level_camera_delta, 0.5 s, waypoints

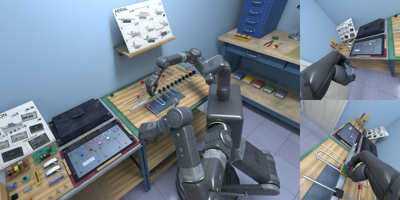R -26 774 961, -2 100 0, -78 -2 -62, 0, tips 14 40 123, 23 53 124, 6 53 124, -10 40 64, -21 39 58. L -45 616 443, -10 99 3, 97 11 -20, 15, tips 15 -26 124, 16 -68 125, 6 -44 74, -10 -40 66, -22 -40 60. Base. Camera 1739, -4 66 75, 100 6 0

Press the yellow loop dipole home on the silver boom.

R494518501500500498506t501494502i501504502m500504502r500500500l500500501 L498500500500500500499t500500500i500500500m500500500r500500499l500500500 B500500500
